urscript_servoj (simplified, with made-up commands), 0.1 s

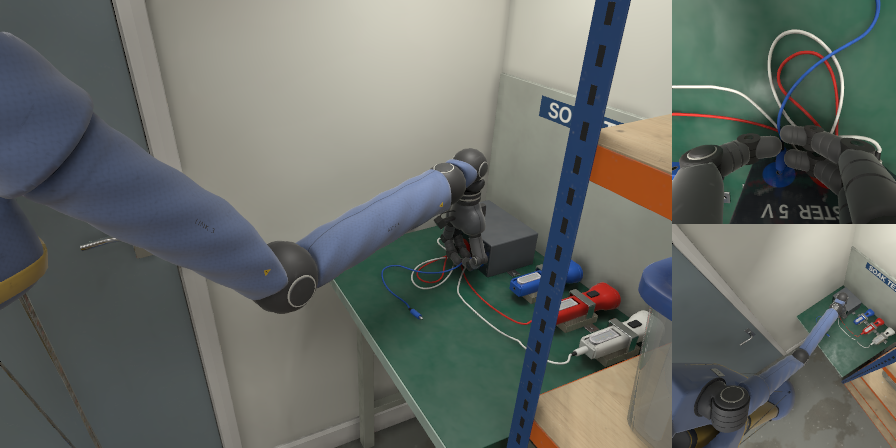R joints 35 9 12 62 -3 -95 -66, 932 -476 33, 4 -2 -100, 59 81 1, 0, tips 0 -14 159, 15 5 161, -15 11 160. Torso joints 918. Base. Camera -77 -792 748, 71 49 -50, 54 -84 -5
servoj([0.6048, 0.1634, 0.2171, 1.0840, -0.0561, -1.6564, -1.1525])
rq_move(255)
set_thumb([0.000, -0.014, 0.159])
set_index([0.015, 0.005, 0.161])
set_middle([-0.015, 0.011, 0.160])
set_torso([0.918])
set_base([0.000, 0.000, 0.0000])

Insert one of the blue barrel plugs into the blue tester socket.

servoj([0.6104, 0.1658, 0.2168, 1.0731, -0.0567, -1.6513, -1.1526])
set_thumb([0.000, -0.010, 0.157])
set_index([0.015, 0.001, 0.159])
set_middle([-0.015, 0.008, 0.159])
set_base([0.000, 0.000, -0.0002])
